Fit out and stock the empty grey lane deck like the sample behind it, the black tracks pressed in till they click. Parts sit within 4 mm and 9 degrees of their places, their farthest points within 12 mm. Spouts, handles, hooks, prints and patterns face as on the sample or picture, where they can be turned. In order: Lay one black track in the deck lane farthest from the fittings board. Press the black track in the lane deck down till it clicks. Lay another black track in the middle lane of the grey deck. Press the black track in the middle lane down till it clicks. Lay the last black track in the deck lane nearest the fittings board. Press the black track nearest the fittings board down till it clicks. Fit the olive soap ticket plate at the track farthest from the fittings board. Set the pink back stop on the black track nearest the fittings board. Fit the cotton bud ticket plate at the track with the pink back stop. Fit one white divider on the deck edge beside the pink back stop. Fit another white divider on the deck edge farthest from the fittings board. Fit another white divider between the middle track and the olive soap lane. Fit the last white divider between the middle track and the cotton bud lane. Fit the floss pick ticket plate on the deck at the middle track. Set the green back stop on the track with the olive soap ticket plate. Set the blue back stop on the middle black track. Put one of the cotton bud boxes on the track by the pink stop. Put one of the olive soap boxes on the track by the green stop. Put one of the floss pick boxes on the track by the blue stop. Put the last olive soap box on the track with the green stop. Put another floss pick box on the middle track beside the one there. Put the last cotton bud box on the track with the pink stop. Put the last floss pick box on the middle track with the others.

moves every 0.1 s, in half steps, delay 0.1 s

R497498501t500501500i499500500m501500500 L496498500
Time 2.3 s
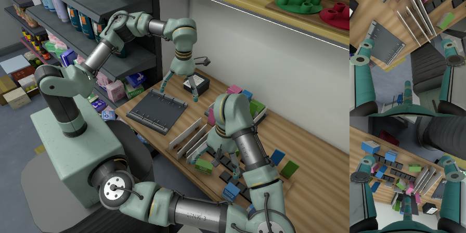C549 R534660345500600500438500578142t500418647i571541647m429541647e547628282 L506649420500600500562500421142t500582647i571459647m429459647e447603457

R499500495500496500500t500509500i492496500m508496500 L488500504500498500500
R504504486500488500500t500512500i490494500m510494500 L474506512500496500500
R512508472500476500500t500511500i491494500m509494500 L450514524500492500500
R522514460500464500500t500508499i491495499m509495499 L427522535500488500500
R531520446500452500500t500506500i491495500m509495500 L405528545500484500500
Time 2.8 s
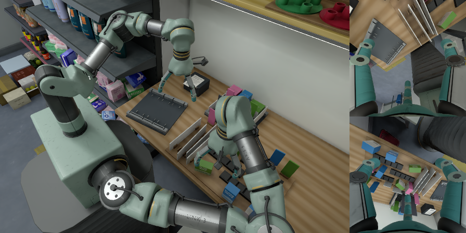C549 R535661343500600500434500575125t500430647i561535647m439535647e547629280 L503650422500600500563500423142t500582647i571459647m429459647e445604459

R538526434500442500500t500505500i491495500m509495500 L388534553500480500500
R540530426498436499500t500506500i490494500m510494500 L378538559500478500500
R544530424499434497500t500507500i490494500m510494500 L374540561500476500500
R541528429499438497500t500508500i490494500m510494500 L374542561500476500500
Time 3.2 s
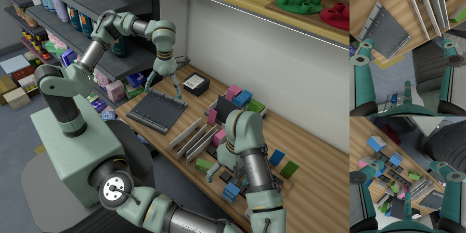C549 R541665333499600500414499552103t500437647i550529647m450529647e542631268 L486656430500600500571500430142t500582647i571459647m429459647e430609471

R494496506500502500500t500508500i491495500m509495500 L498498503500500500500
Rt500508500i496498500m504498500
Rt500508500i496498500m504498500
Rt500508500 L496500502
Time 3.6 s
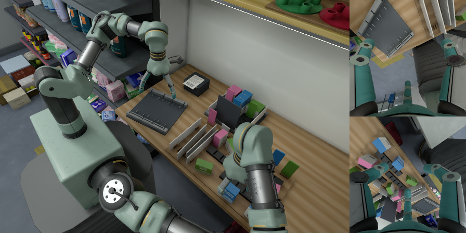C549 R543667329500600500408500540080t500447647i540523647m460523647e540632264 L482657431500600501573500431142t500582647i571459647m429459647e426610473

Rt500501499i496497499m504497499
Rt500503500i493496499m507496499
Rt500501500i501500500m499500500
Rt500504500i498499500m502499500
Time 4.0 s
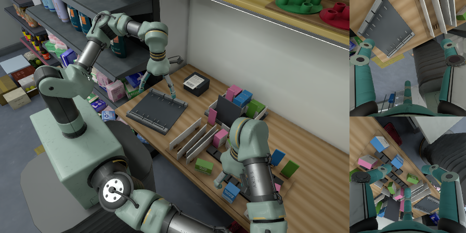C549 R543666330500600500410500544070t500453646i535520646m465520646e541632265 L482657431500600501573501431142t500582647i571459647m429459647e426610473

Ri503502500m497502500
Rt500502500i502501500m498501500
hold
R496496502
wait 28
B496499500
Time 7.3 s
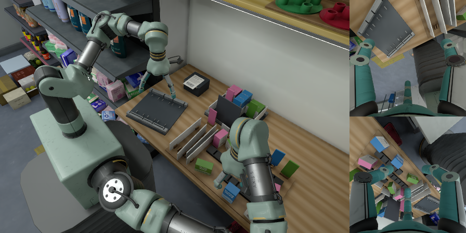C549 R543666330499600500410499544070t500457646i537521646m463521646e541632265 L482657431500600501573501431142t500582647i571459647m429459647e426610473

B484497500
B468494500
B454491500
B446490500
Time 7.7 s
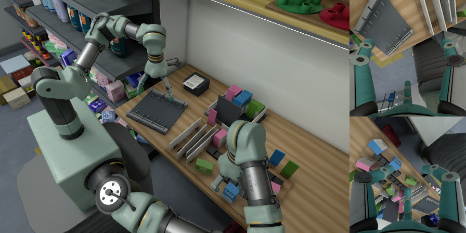C549 R539667326499600499410499544070t500457646i537521646m463521646e536632260 L478658427499600500573500431142t500582647i571459647m429459647e422610469

B444489500
B450490500
B463493500
B480497500
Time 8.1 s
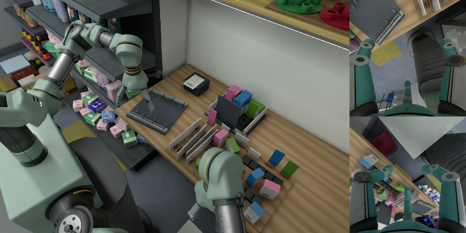C549 R521666306500600501410500544070t500457646i537521646m463521646e522632243 L461656407501600501573501431142t500582647i571459647m429459647e408610452

hold
hold
hold
hold
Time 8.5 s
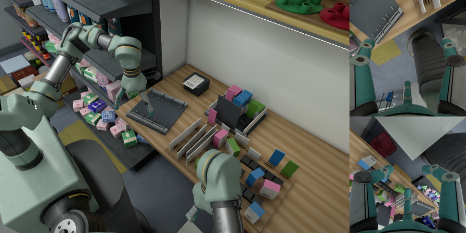C549 R522667307499600500410500544070t500457646i537521646m463521646e519632241 L461658408500600500573500431142t500582647i571459647m429459647e405610448

hold
hold
hold
hold
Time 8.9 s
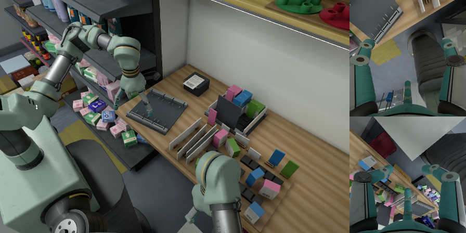C549 R520666305500600500410500544070t500457646i537521646m463521646e519632240 L460657406500600501573501431142t500582647i571459647m429459647e405610448

hold
hold
hold
hold
